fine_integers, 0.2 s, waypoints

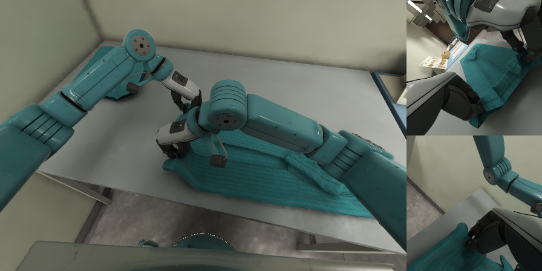R 370 88 89, 0 5 -100, 12 99 5, 1, tips 14 36 125, 22 52 126, 3 52 125. L 526 68 88, 3 -5 -100, 15 99 -5, 1, tips 15 -35 124, 21 -50 125, 6 -51 126. Base. Head 3 56. Camera 162 4 493, 56 3 -83, 5 -100 0
36992,8843,8873,-1894,-31347,-820,96,1423,3603,12485,2162,5223,12587,263,5175,12523,52602,6775,8770,2393,30942,-766,73,1530,-3484,12441,2061,-5024,12522,572,-5089,12583,0,0,0,546,9778

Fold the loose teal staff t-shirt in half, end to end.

36863,7594,10715,-1969,-31326,-1097,0,1992,7307,10608,1837,2755,11305,486,3978,11872,52485,5434,10642,2398,30946,-1020,0,1962,-7181,10597,1889,-2733,11256,491,-3756,11786,2,2,0,574,9768
